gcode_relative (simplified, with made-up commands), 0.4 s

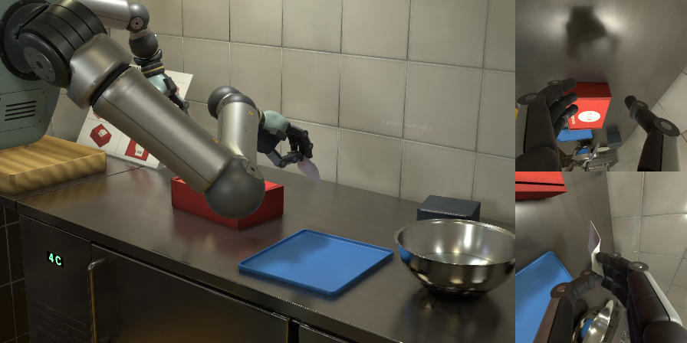R 669 -239 193, 80 -18 -57, 56 -11 82, 0, tips 0 -6 144, 23 2 145, 0 7 147, -23 4 146. L 720 219 171, 13 -30 -94, 99 -2 14, 72, tips 0 46 145, 23 -44 146, 0 -44 146, -23 -43 146. Base. Camera -647 -1256 632, 73 63 -28, 65 -76 0

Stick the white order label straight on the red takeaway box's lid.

T1 G91 G1 X-32.6 Y79.8 Z0.7 A0.0 B-0.1 C-3.5 S0.5
T2 G91 G1 X0.0 Y0.0 Z0.0 A0.0 B0.0 C0.0 S72.3
